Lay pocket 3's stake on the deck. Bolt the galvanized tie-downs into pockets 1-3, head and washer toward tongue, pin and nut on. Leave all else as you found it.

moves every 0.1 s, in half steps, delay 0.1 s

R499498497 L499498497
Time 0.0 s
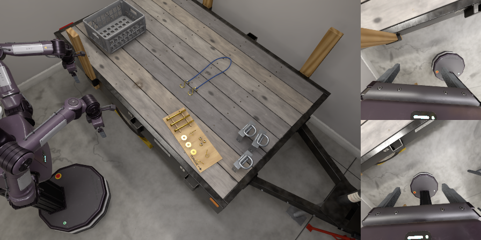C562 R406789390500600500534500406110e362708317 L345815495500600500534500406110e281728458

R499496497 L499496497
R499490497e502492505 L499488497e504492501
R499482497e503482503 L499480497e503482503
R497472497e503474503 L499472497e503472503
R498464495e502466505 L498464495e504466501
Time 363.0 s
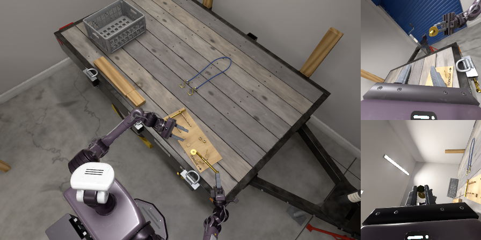C562 R559819337492454588508588547018e528808217 L519815393592527471460566436050e398820372

R514494477 L548526599457452519500
R504496489502502501500 L540526592457452519500
L536528586456452516500
L529528580455452514500
L523532574455452514500
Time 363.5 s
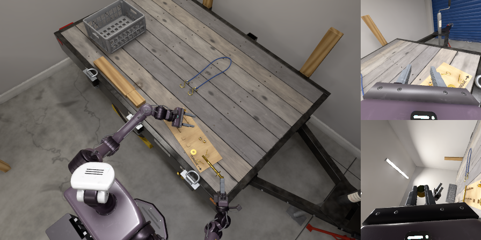C562 R564818332498454589512588546018e527806213 L532823420592539499488527404050e412818375

L519532568455452514500
L515534560455450514500
L509536552456450512500
L504536544458452511500
L498536535458452511500
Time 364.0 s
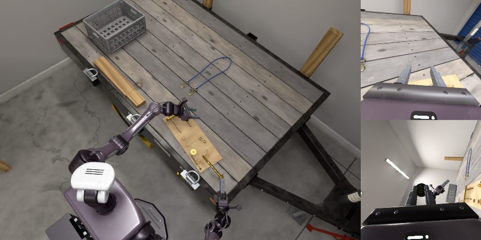C562 R564818332498454589512588546018e527806213 L537833438582554520533484407050e425814375

L495538528456450510500
L491538520458450511500
L488538511460450511500
L482538502460448511500
L479536495460448511500
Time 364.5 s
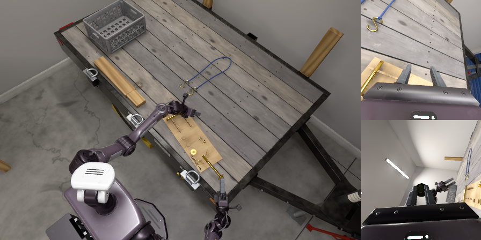C562 R564818332498454589512588546018e527806213 L536844445563572528573458445050e435811372

L477536486462448512500
L474534476464448513500
L471532469465446515500
L466530463467446516500
L465526454468446519500
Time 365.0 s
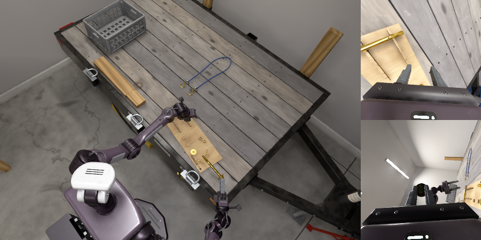C562 R564818332498454589512588546018e527806213 L530855440538589524591459506050e441811367

L463524447469446521500
L461520442471446522500
R497496501 L460518439473448522500
L465512443478456520500
L472510454482464515500
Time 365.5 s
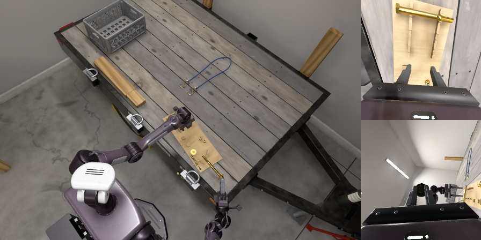C562 R564817332498454589512588546018e527806213 L520862424508599508576489564050e444812362

L480508467488476511500
L486504480491486507500
L493500491
L496498499500498500500
hold
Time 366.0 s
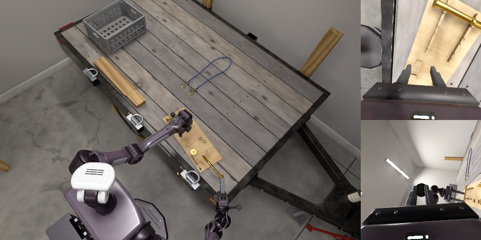C562 R564817332498454589512588546018e527806213 L516863418500600500565500576050e445812361

L498498499500500500500
L498498499
hold
hold
R496496501501502498500 L496498501
L494498500
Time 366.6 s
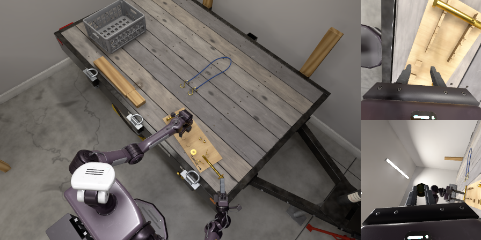C562 R564817332498454589512588546018e527806213 L516863418500600500565500576050e445812361

hold
hold
hold
B499497500
B497488500
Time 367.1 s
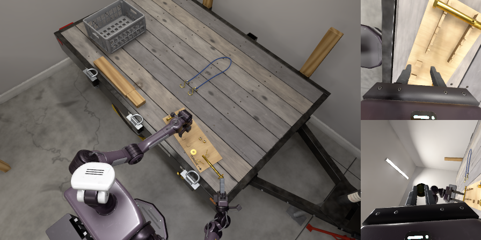C562 R563817332498454589513588546018e527806213 L516863418500600500565500576050e445812361

B493475500
L500496494 B490463499
B487454499
B486449499
R499498497 B485447499
